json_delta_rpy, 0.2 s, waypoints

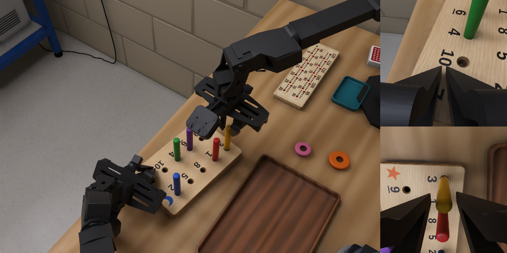R 348 -95 97, 0 -1 -100, -100 7 0, 25. L 446 53 30, 8 -75 -66, -100 -7 -4, 4. Camera 132 341 771, 34 -48 -81, -82 -58 -1

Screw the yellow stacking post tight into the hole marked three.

{"right": {"position": {"x": -1.8, "y": -2.1, "z": -4.0}, "rotation": {"roll": -0.3, "pitch": 0.5, "yaw": 24.9}, "grip": 0.37}, "left": {"position": {"x": -0.1, "y": 0.5, "z": 0.2}, "rotation": {"roll": 0.1, "pitch": -0.1, "yaw": -0.2}}}
